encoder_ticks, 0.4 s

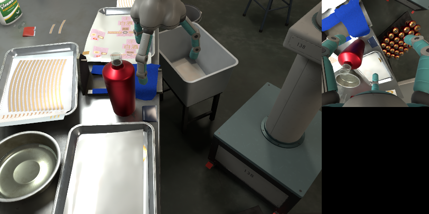R joints 18 26 10 77 0 67 -98, 587 -260 961, 0 0 -100, 17 99 0, 160, tips 0 -91 179, 77 45 179, -77 45 179. Camera 989 143 1428, -46 -46 -76, -70 71 0
2256,2343,2163,2921,2047,2816,929,160,0,-91,179,77,45,179,-77,45,179

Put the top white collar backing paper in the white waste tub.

2212,2397,2172,2885,2048,2783,1173,129,0,-80,179,61,35,179,-61,35,179
